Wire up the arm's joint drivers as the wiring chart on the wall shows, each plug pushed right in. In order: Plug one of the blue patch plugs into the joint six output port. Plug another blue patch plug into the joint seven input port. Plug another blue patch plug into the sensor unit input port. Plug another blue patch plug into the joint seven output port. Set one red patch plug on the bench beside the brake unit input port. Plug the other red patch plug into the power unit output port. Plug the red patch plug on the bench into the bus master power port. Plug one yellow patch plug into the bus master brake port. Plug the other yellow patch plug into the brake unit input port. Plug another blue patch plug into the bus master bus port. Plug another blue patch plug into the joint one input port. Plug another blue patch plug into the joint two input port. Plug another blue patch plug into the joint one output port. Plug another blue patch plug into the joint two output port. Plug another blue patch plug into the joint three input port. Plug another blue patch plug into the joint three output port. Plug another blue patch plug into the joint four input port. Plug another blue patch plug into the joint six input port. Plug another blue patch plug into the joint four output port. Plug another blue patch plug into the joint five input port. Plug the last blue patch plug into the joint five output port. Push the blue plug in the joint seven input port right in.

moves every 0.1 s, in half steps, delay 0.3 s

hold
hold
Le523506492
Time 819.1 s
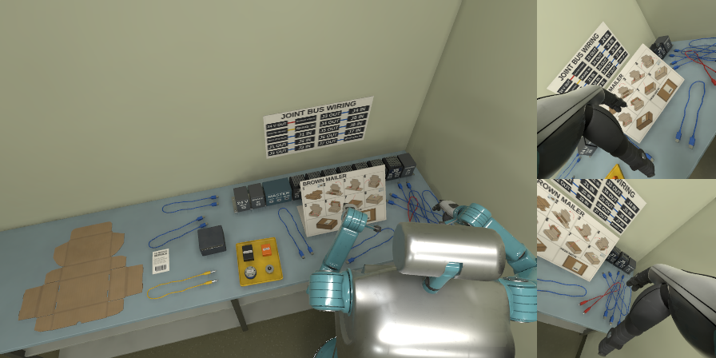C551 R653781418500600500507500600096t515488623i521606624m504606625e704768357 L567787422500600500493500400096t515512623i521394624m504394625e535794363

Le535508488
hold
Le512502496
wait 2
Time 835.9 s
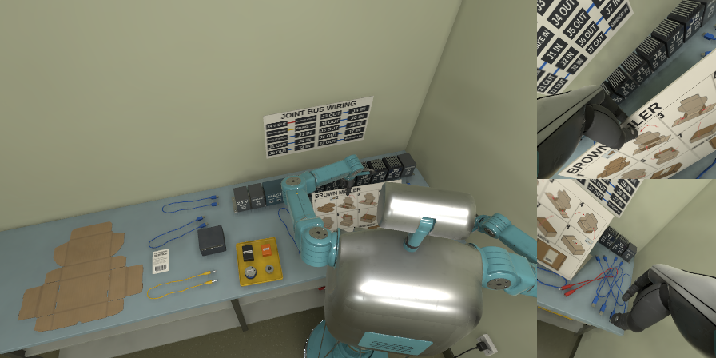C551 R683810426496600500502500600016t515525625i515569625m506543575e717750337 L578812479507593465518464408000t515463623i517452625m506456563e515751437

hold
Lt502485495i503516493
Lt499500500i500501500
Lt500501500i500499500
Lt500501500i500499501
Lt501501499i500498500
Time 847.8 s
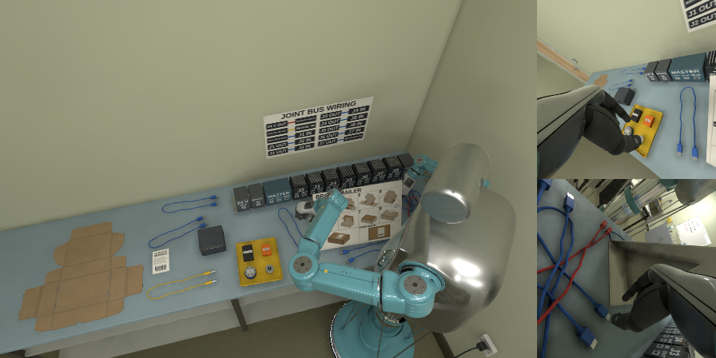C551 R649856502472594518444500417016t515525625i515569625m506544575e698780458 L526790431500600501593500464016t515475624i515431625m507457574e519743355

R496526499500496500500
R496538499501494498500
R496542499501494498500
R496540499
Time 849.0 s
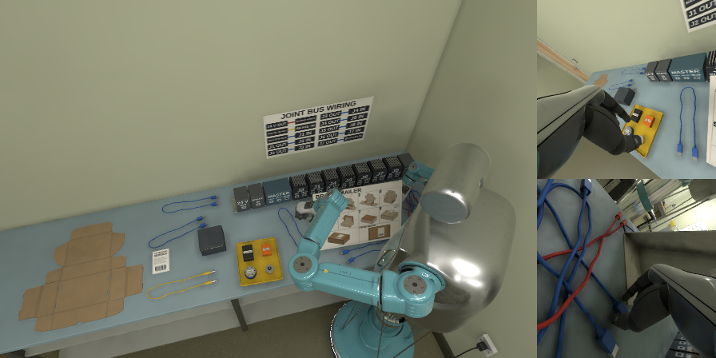C551 R648870502472594517448500415016t515525625i515569625m506544575e689785461 L526790431500600501593500464016t515475624i515431625m507457574e519743355

hold
R500500500
R502498501
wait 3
Rt500504501i500495500
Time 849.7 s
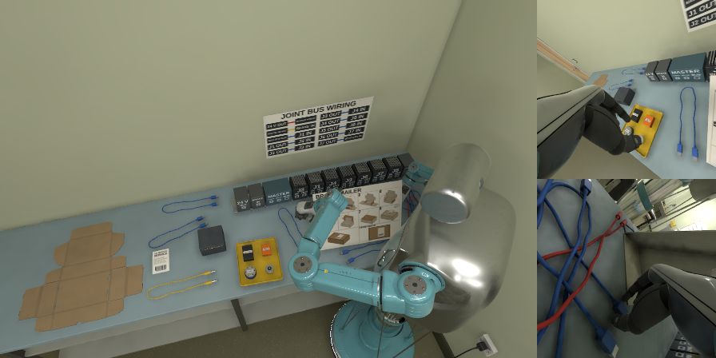C551 R648870502472594517448500415016t515525624i515568625m506544575e689785461 L526790431500600501593500464016t515475624i515431625m507457574e519743355

hold
Ri500495500
Rt500505500i500494500
Rt500506500i501495500
Rt500506500i501494500
Rt500506500i501494500
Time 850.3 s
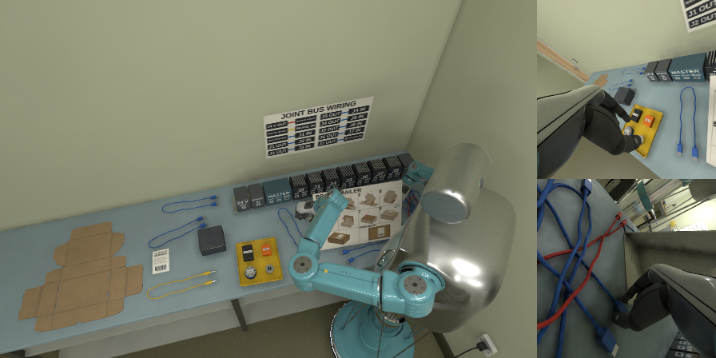C551 R648870502472594518448500415011t515528625i515564626m506543575e689785461 L526790431500600501593500464016t515475624i515431625m507457574e519743355

Rt500505498i500495498m500500499
Rt501511496i502489496m500500497
Rt502518493i503483492
R498498499t502519493i503482493m500500497
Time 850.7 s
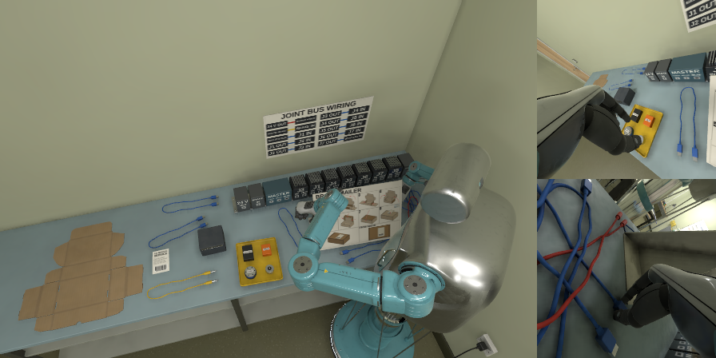C551 R648870502472594518448500415005t515532625i516560626m506543575e689785461 L526790431500600501593500464016t515475624i515431625m507457574e519743355

R498492499i503482493m500500497
R498484503m500500497
R495476507498502499500m500500497
R484472516498506496500m500500497
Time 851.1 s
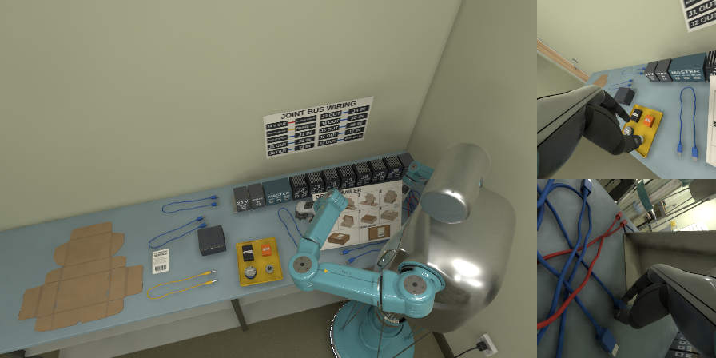C551 R648870502472594517448500415003t515533624i516558625m506544572e689785461 L526790431500600501593500464016t515475624i515431625m507457574e519743355

R471472531494512491500
R459478544491516489500m500500497
R453486550489520487500
R456492545491518489500m500500497
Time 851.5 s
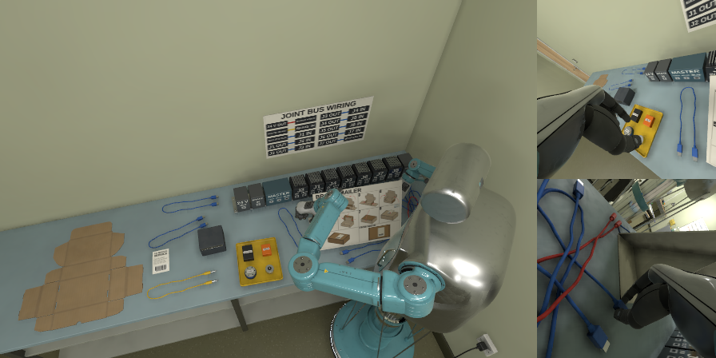C551 R647865504474595517446500416002t515534624i516559625m506544568e691784461 L527790431500600501593500464016t515475624i515431625m507457574e519743355

R469494534493512490500
R481498521495508494500
R491500509m500501498
hold
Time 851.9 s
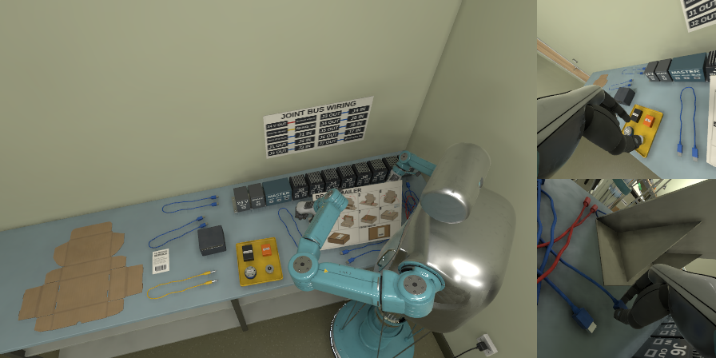C551 R638862513484598513436500423002t515534624i516559625m506544565e682783470 L526790431500600501593500464016t515475624i515431625m507457574e519743355

hold
hold
hold
hold
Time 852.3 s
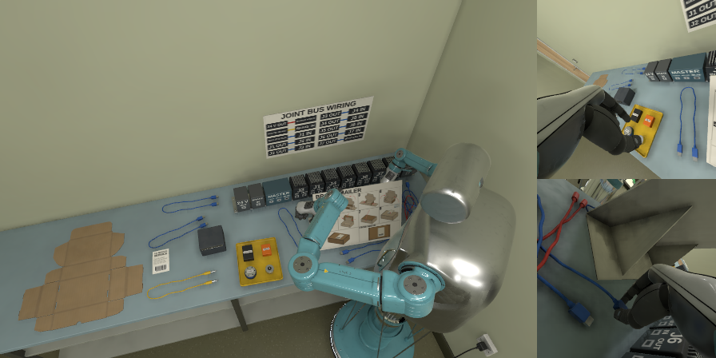C551 R636861516487599511433500426003t515534624i516559625m506545563e678783473 L526790431500600501593500464016t515475624i515431625m507457574e519743355

hold
B497497499
B490490497
B482482495
L509498501499500502500 B481480495
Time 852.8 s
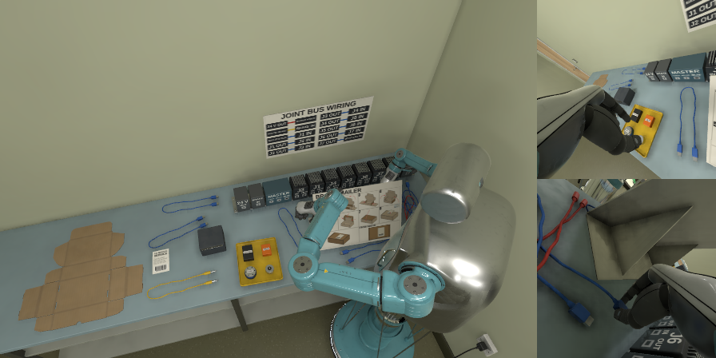C551 R636861516487598512433500426003t515534624i516559625m506545563e678783473 L526790431500600501593500464016t515475624i515431625m507457574e519743355

B487487497
L496500499
Rt503517494
hold
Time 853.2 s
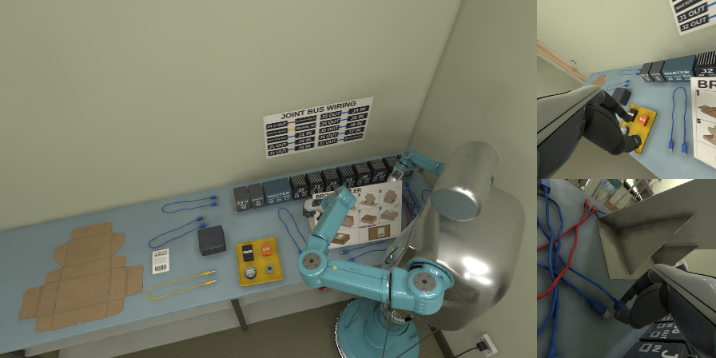C551 R646861518487598512432500427003t515534624i516559625m506545563e688783474 L536790434500600500593500463016t515475624i515431625m507457574e527743358

hold
L508498503
hold
hold
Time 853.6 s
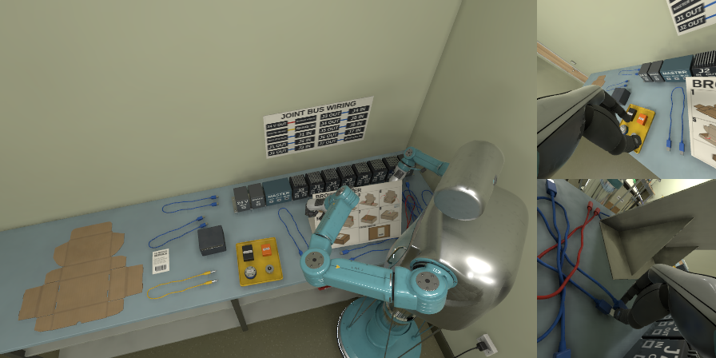C551 R647861518488599512432500427003t516534624i516559625m506545563e690783474 L536790434500600500593500463016t515475624i515431625m507457574e529743358

hold
hold
hold
hold
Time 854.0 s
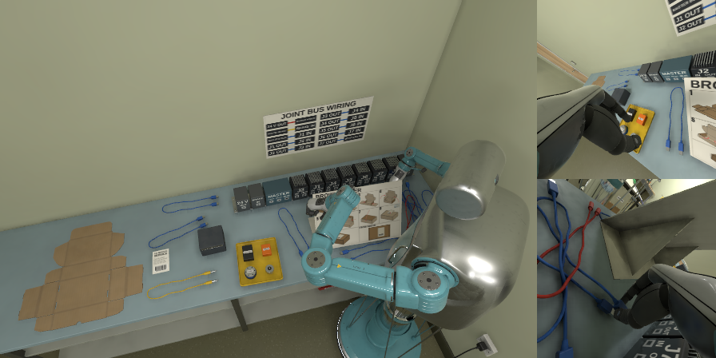C551 R648861518487599512432500427003t516534624i516559625m506545563e690783474 L537790434500600500593500463016t515475624i515431625m507457574e529743358

hold
hold
hold
hold
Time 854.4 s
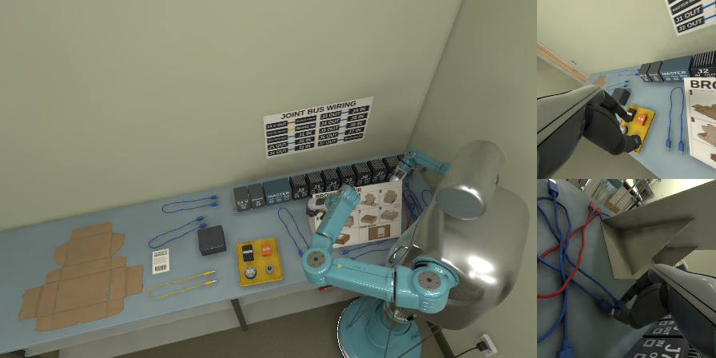C551 R648861518487598512432500427003t516534624i516559625m506545563e690783474 L537790434500600500593500463016t515475624i515431625m507457574e529743358

hold
hold
hold
R489496502502506501500
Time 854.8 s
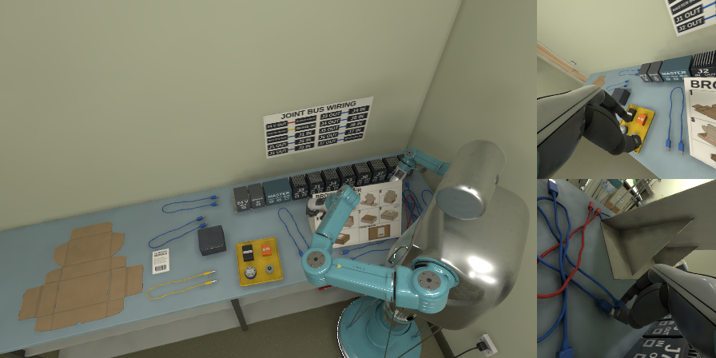C551 R648861518487598512432500427003t516534624i516559625m506545563e690783474 L537790434500600500593500463016t515475624i515431625m507457574e529743358

R478490504503512502500
R462482505505522506500
R445476508507532507500
R427472510511542508500
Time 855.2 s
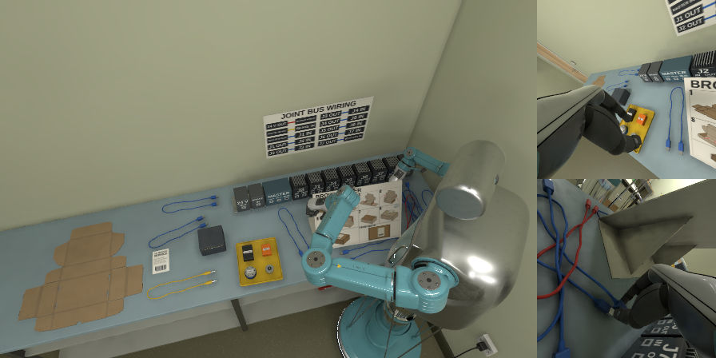C551 R646861518487598513430500429003t516534624i516559625m506545563e690783474 L537790434500600500593500463016t515475624i515431625m507457574e529743358

R419474511514546508500
R421484508513544506500
R429496506510540507500
R444508502507532505500
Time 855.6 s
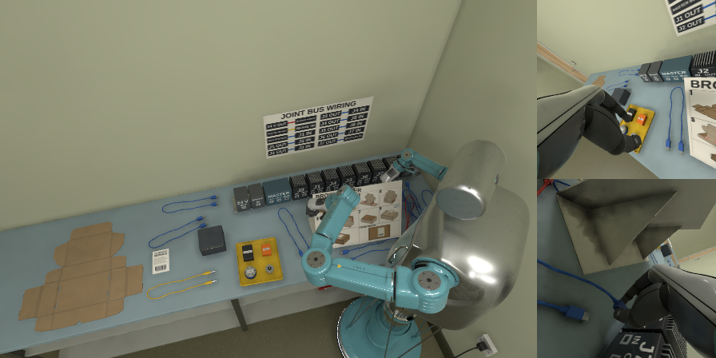C551 R633856520487596523414501449003t516534624i516559625m506545563e692786468 L537790434500600500593500463016t515475624i515431625m507457574e529743358

R460518498503524502500
R475520497502516501500
R487516498502508501500
R493508500502504501500
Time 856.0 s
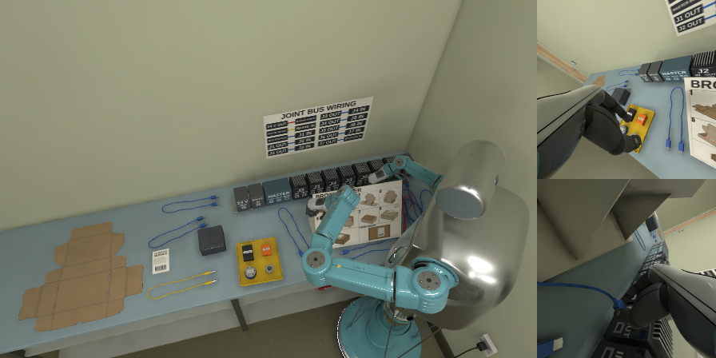C551 R620856522491594532403500474003t516534624i516559625m506545563e688792461 L537790434500600500593500463016t515475624i515431625m507457574e529743358

hold
hold
hold
hold
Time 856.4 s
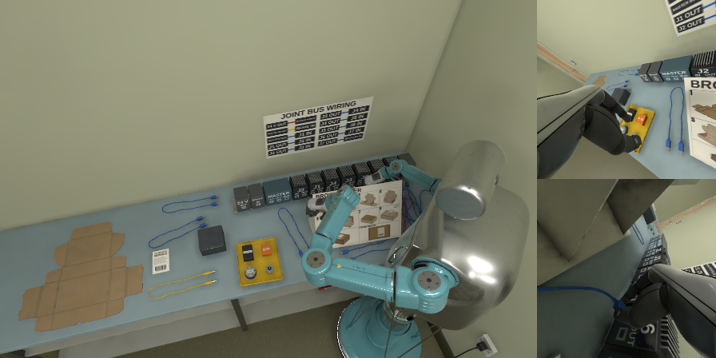C551 R617858521493594533402499480003t516534624i516559625m506545563e684794459 L537790434500600500593500463016t515475624i515431625m507457574e529743358

R508504503
R514508508499500502500
R521514512496500502500
R524516515496500502500
R518512513
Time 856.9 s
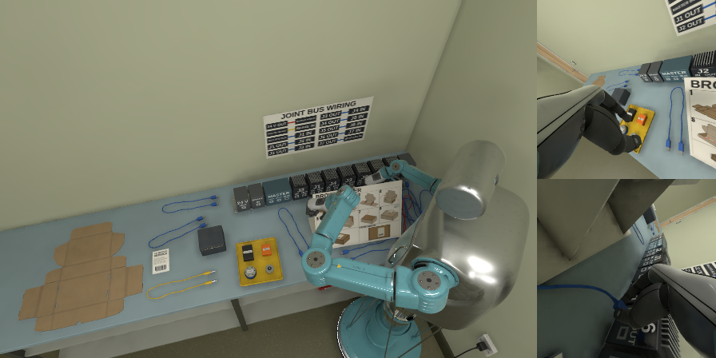C551 R618859522492594533402499480003t516534624i516559625m506545563e684793459 L537790434500600500593500463016t515475624i515431625m507457574e529743358

R510506507
hold
hold
R500500500
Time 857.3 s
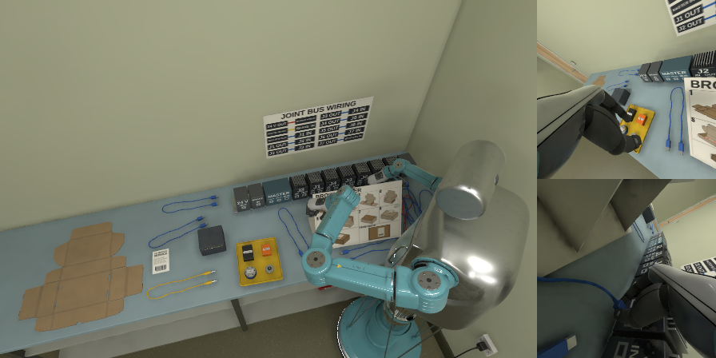C551 R622862524491595531402497480003t516534624i516559625m506545563e685793461 L537790434500600500593500463016t515475624i515431625m507457574e529743358

hold
hold
hold
R499500502500500503500
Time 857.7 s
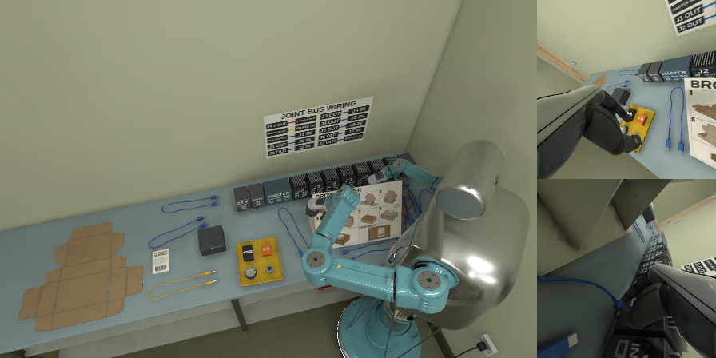C551 R622862524491595531402498480003t516534624i516559625m506545563e685793461 L537790434500600500593500463016t515475624i515431625m507457574e529743358

hold
R499500502502502504500
R499498504
R498498506502500501500
R499500509
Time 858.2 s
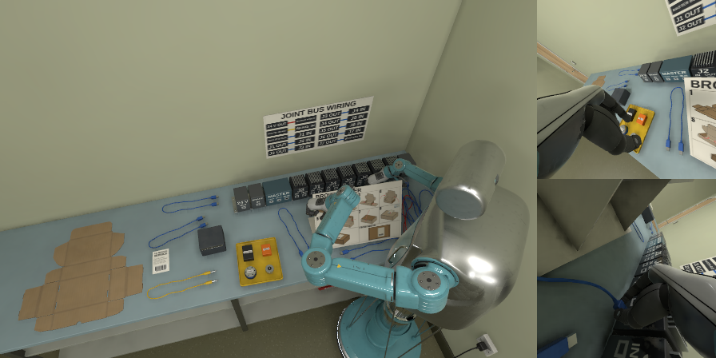C551 R622862525490594531402496480003t516534624i516559625m506545563e684793461 L537790434500600500593500463016t515475624i515431625m507457574e529743358

R499500509
R499500509
R499498509
R499498509
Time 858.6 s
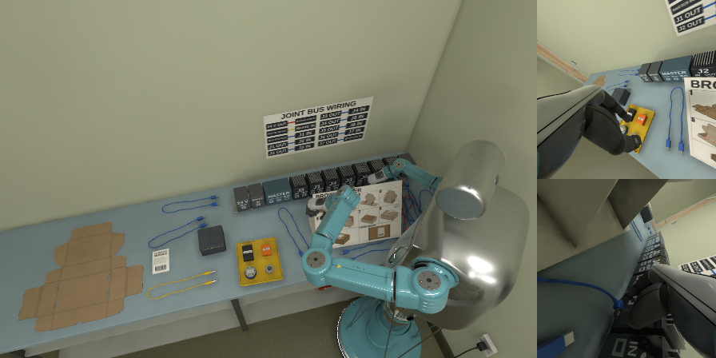C551 R621862526489594532402495480003t516534624i516559625m506545563e684793461 L537790434500600500593500463016t515475624i515431625m507457574e529743358

R499500509
R500500507
hold
hold
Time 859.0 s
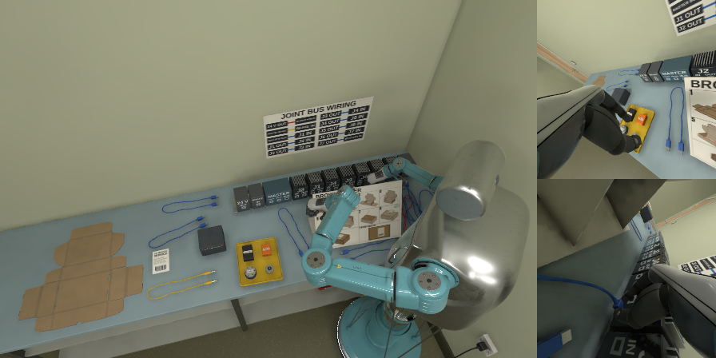C551 R621862527489594532402495480003t517534624i517559625m506545563e683792462 L537790434500600500593500463016t515475624i515431625m507457574e529743358

hold
Rt502521492i503477490m500500501
Rt504534484i506466481
R499500509502502501500t505539479i507461475
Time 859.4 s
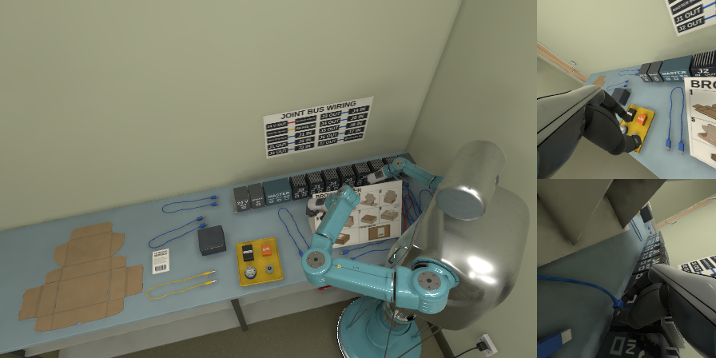C551 R621862527489594532402495480003t517534624i517559625m506545563e683792462 L537790434500600500593500463016t515475624i515431625m507457574e529743358

R497500510i506461475
R498498513503502500500t505539479
R500498517m500500499
R499496522
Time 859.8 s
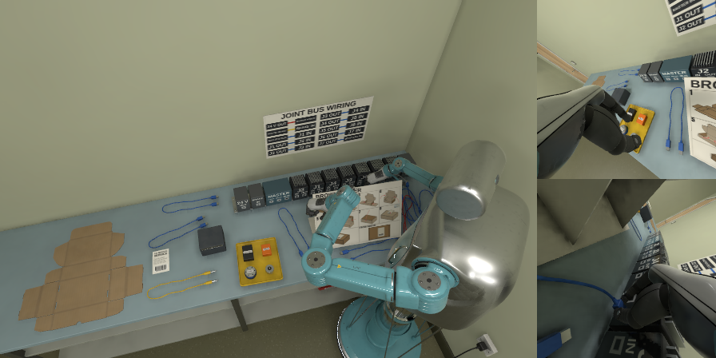C551 R621862528489594532402495480002t517534624i517558625m506545563e683792462 L537790434500600500593500463016t515475624i515431625m507457574e529743358

R502496526
R503496527504502501500
R503498527
R503498527t502539478i508461476
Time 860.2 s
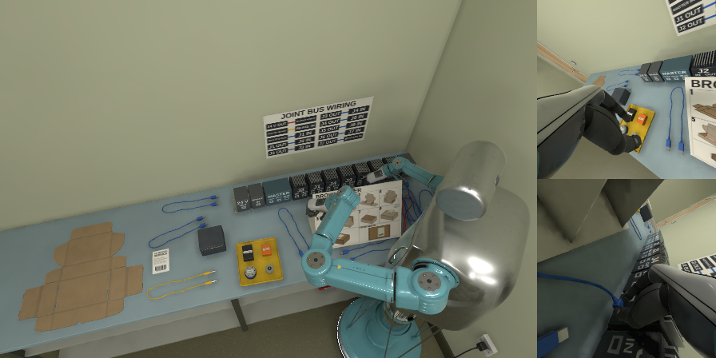C551 R621861528489594532402496480002t518535624i516558625m506545563e682792463 L537790433500600500593500463016t515475624i515431625m507457574e529743358

R503498524
R500500514503502500500
R498502506500502500500
R499502502
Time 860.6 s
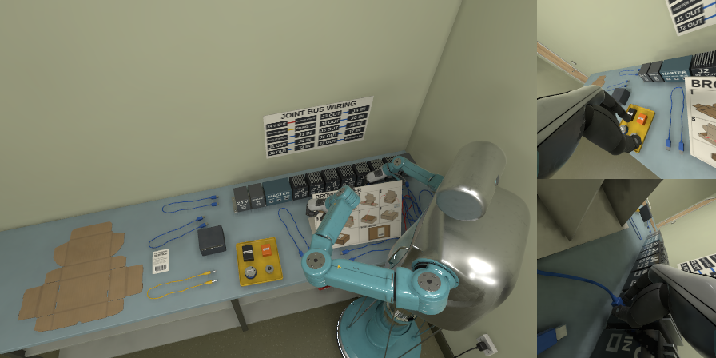C551 R621861529489594532402495480001t521535624i516559625m507545562e681792464 L537790433500600500593500463016t515475624i515431625m507457574e529743358

hold
hold
hold
Rt501530486i506469484
Rt500511496i502489496
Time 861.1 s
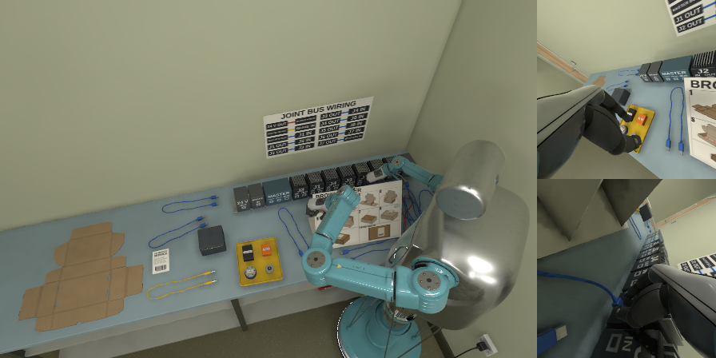C551 R621861529489594532402496480001t520535624i516559625m507545562e682792464 L537790434500600500593500463016t515475624i515431625m507457574e529743358

Rt500499500i500501500
Rt500499500i500501500
Rt500498500i500501500
Rt500498500i500502500
Rt499496500i500504500m500500502
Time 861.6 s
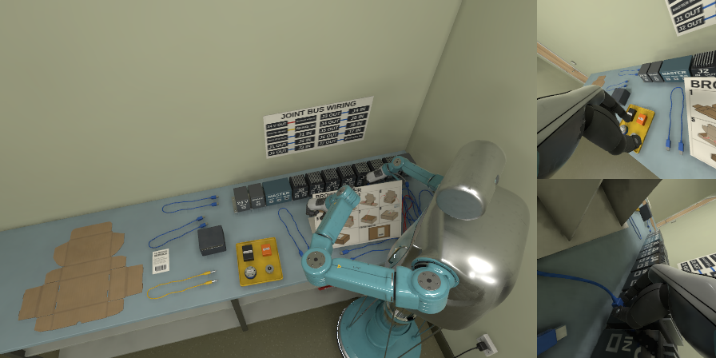C551 R621861529489594532402496480003t520534624i516560626m507545562e682792464 L537790434500600500593500463016t515475624i515431625m507457574e529743358

Rt497496500i499504499
Rt496497500i499502499m500499507
Ri499500500m500499504
Rt498500500m500499507
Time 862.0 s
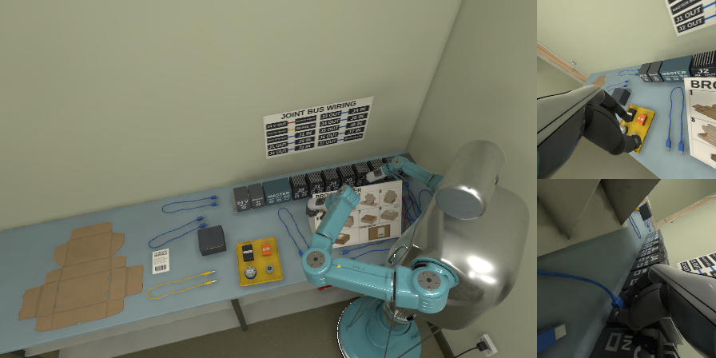C551 R621862530489594532402495481008t520531624i516563626m506545563e681792464 L537790434500600500593500463016t515475624i515431625m507457574e529743358

R500500497501500498500m500500505
R499500494501498496500m500500505
R500502493499498494500
R500502493499500494500m500500502
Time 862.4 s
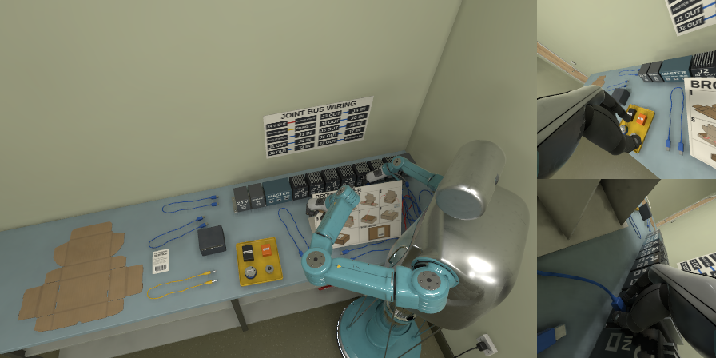C551 R620862530489594532402495481011t516528624i515565625m507544568e681792464 L537790434500600500593500463016t515475624i515431625m507457574e529743358

hold
hold
hold
Rt499504501i500494500
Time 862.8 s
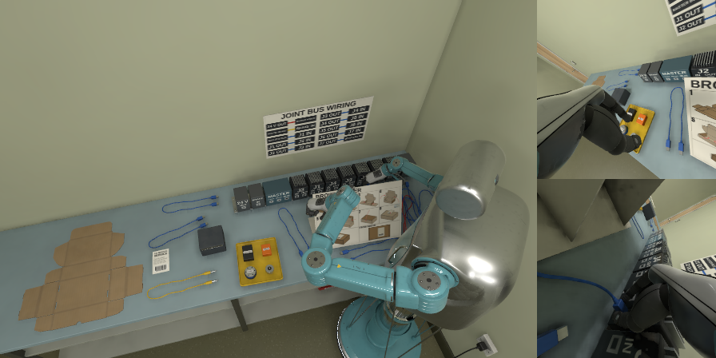C551 R620862528492594532402499480010t516528624i515565626m507543573e682792464 L537790434500600500593500463016t515475624i515431625m507457574e529743358

hold
Ri501494500
Rt500506500i501494500
Rt501506498i501495498
Rt501513496i502489496m500500497
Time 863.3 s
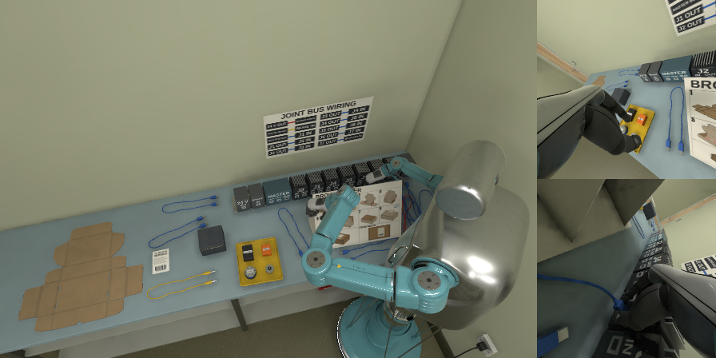C551 R620862528493594532402499480006t515531625i515561626m507543574e682792464 L537790434500600500593500463016t515475624i515431625m507457574e529743358

Rt502519493i503483492
Rt502519493i503482493m500500497
R500498500t502519493i503481493m500500497
R500498503501500498500m500500497
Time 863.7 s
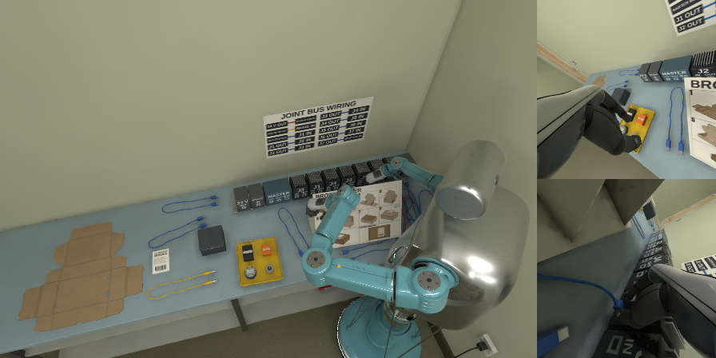C551 R621862528493594532402499480003t515533625i516559626m507544573e682792464 L537790434500600500593500463016t515475624i515431625m507457574e529743358

R502498504m500500497
R503496507503500500500m500500497
hold
Rm500500497
hold
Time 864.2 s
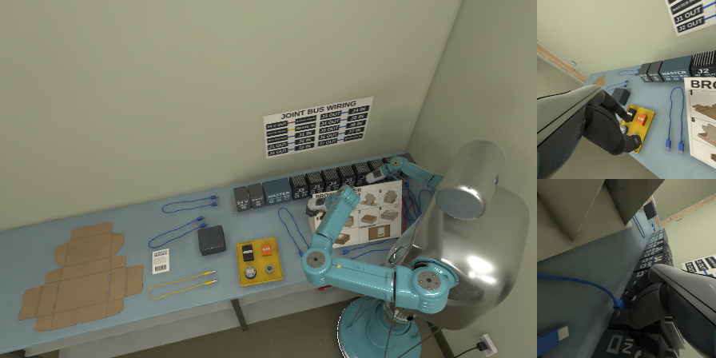C551 R621862528493594533402500480003t515533624i516558626m507544569e682792464 L537790434500600500593500463016t515475624i515431625m507457574e529743358

Rm500500497
hold
Rt503528488i506471486m500501498
Rt505539479i509461476
R501498506t505540478i509460475
R500498503t505540478
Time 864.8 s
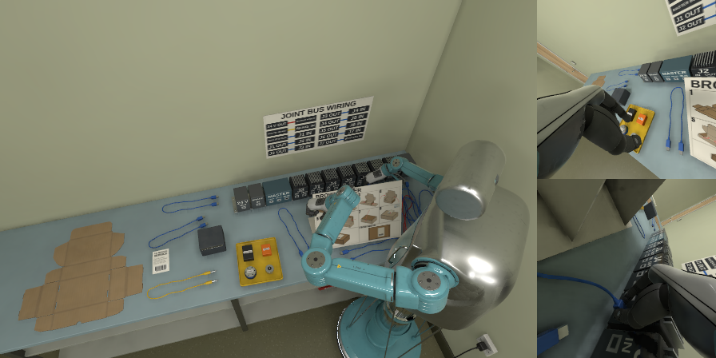C551 R621862529493594533402500480003t515534624i516558626m507544563e682792464 L537790434500600500593500463016t515475624i515431625m507457574e529743358

R499500504
R500500507
R501498513
R502496518503500500500
R501496523
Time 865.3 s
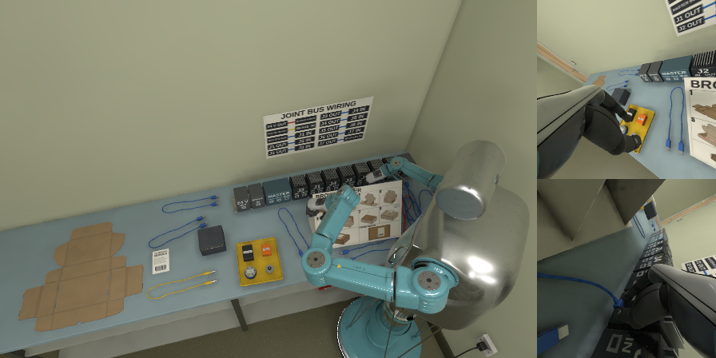C551 R621862529493594533402500480002t515535624i516558626m507545563e682792464 L537790434500600500593500463016t515475624i515431625m507457574e529743358

R501496523
R501496523504502501500
hold
R500498514503502500500
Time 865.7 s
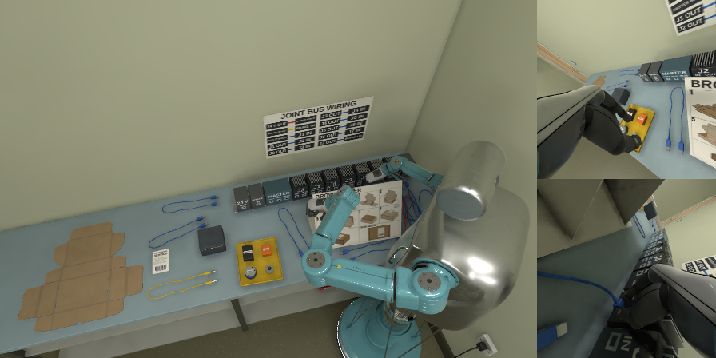C551 R621862529493594533402500479002t516535624i516558626m507545563e681792465 L537790434500600500593500463016t515475624i515431625m507457574e529743358

R498500503500500500500
R497500500
R497500500
hold
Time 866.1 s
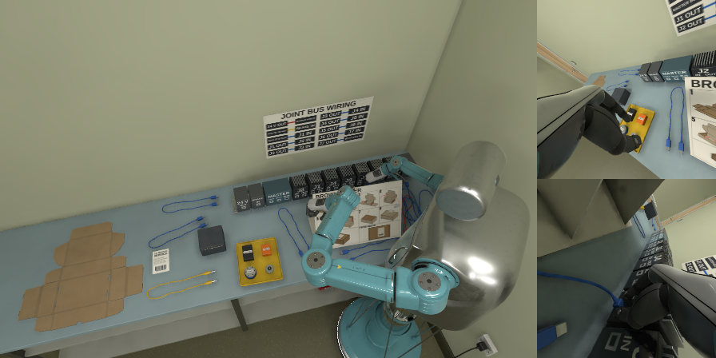C551 R621862529493594533402500479002t517535624i516558626m507545563e681791465 L537790434500600500593500463016t515475624i515431625m507457574e529743358

hold
Rt502522492i504478491
Rt501500500i501500500
Rt500499500i500501500
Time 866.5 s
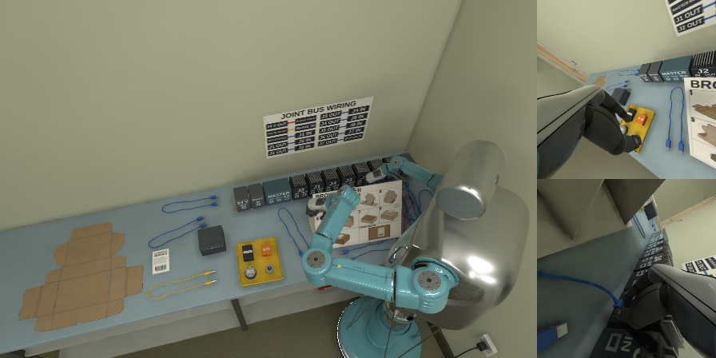C551 R621862529493594533402500479002t516535624i516558626m507545563e682792465 L537790434500600500593500463016t515475624i515431625m507457574e529743358

Rt500499500i500502500
Rt500499499i500502499
Rt500499499i500503499
Rt499494500i499507500m500498503
Rt499493500m500498505
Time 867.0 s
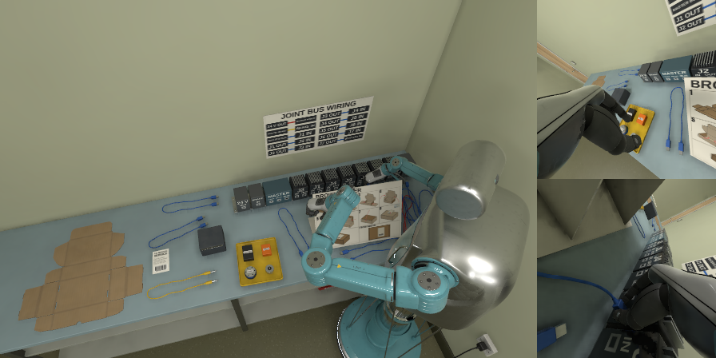C551 R620862529493594533402500479006t516531624i516560626m507545563e682792465 L537790434500600500593500463016t515475624i515431625m507457574e529743358

Rt499495500m499499507
Rt500499500
R501498498
R501494498m500500502
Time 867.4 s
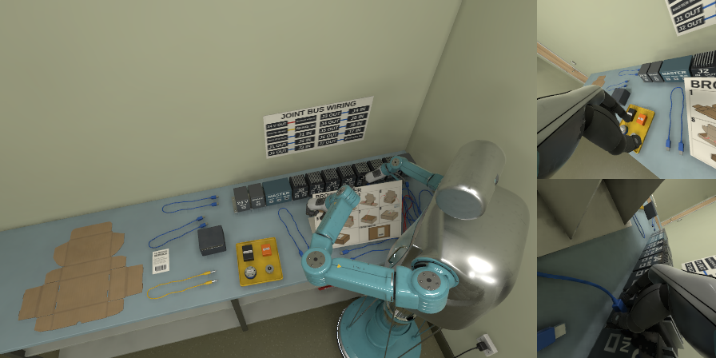C551 R620862529493594533402500479014t515526624i515567626m507543567e681792465 L537790434500600500593500463016t515475624i515431625m507457574e529743358

R501486496m500500502
R502478494498500499500m500500502
R505466493496498499500m500500502
R506452492490496497500m500500502
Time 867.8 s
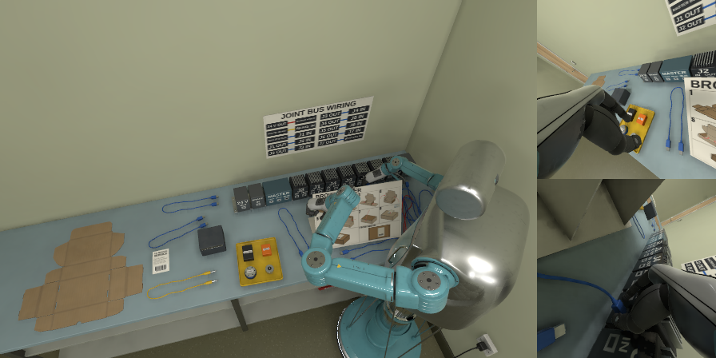C551 R620861529493594533402500479015t515526624i515568626m506543571e682792465 L537790434500600500593500463016t515475624i515431625m507457574e529743358

R509438491482492495500e517484522
R512426494475486494500m500501502
R512424494470484494500
R512430496470484491500
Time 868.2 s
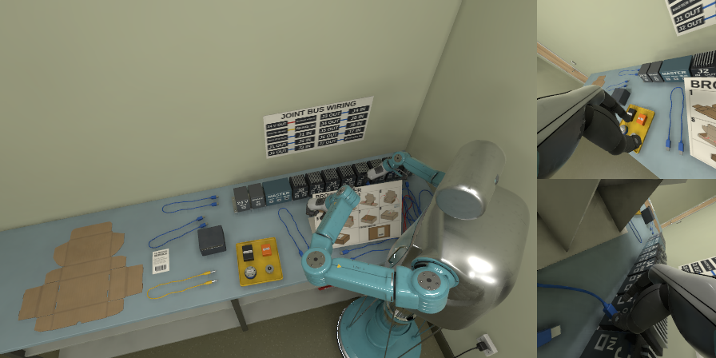C551 R621852527494596528403501477014t515526624i515568626m506543573e686790465 L537790434500600500593500463016t515475624i515431625m507457574e529743358

R510442497473486490500
R506460499480490493500
R503476500488494496500
hold
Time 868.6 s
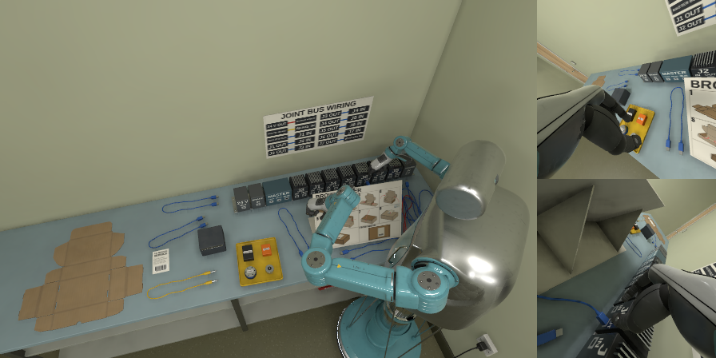C551 R624837525498600508406501466015t515526624i515568626m506544574e687784474 L537790434500600500593500463016t515475624i515431625m507457574e529743358

hold
hold
B500500501
B498498511
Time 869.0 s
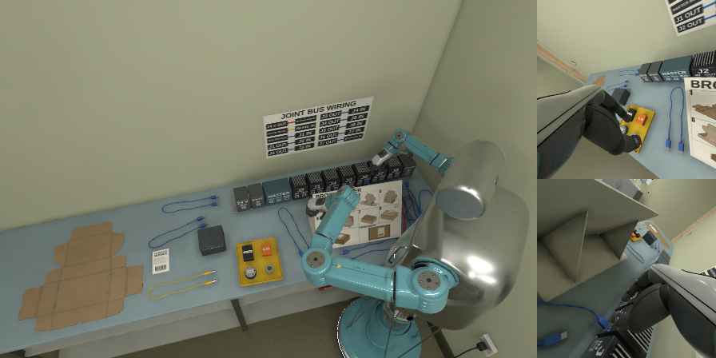C551 R625833525500600501407500463015t515526624i515568626m506544574e686781479 L537790434500600500593500463016t515475624i515431625m507457574e529743358

B494495528
B490492544
B487490554
B486489557
B488490551
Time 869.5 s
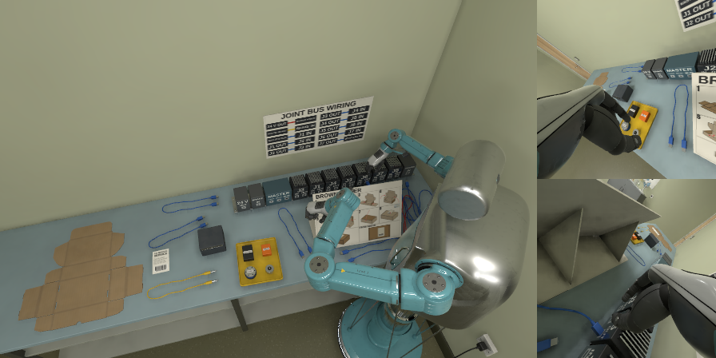C551 R618833524500600500409500458015t515526624i515568626m506544574e683781481 L536790428500600500595500469016t515475624i515431625m507457574e531743354

B492492538
B496496520
hold
hold
